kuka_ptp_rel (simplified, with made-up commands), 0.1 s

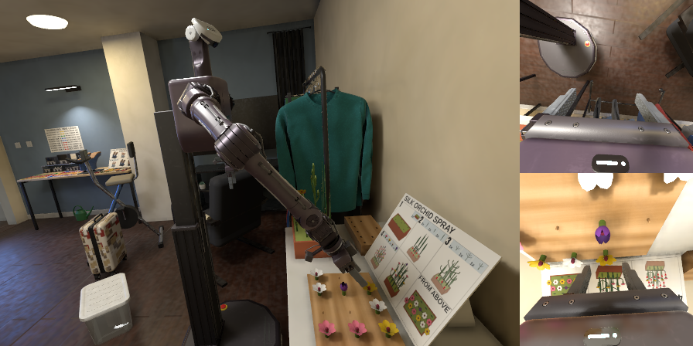R joints 50 53 -105 72 -4 -20 102, 541 -363 79, 57 -3 -82, 5 100 0, 58. L joints 51 121 -135 137 -11 -28 74, 46 364 210, 0 0 -100, 0 100 0, 110. Torso joints 923. Base. Camera 310 -1070 614, -7 97 -24, 99 4 -10

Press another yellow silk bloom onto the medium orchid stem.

R: PTP_REL {A1 -0.34, A2 -0.92, A3 0.16, A4 -1.62, A5 0.09, A6 0.67, A7 0.02}
L: PTP_REL {A1 -0.02, A2 0.02, A3 -0.06, A4 0.02, A5 0.08, A6 -0.01, A7 -0.07}
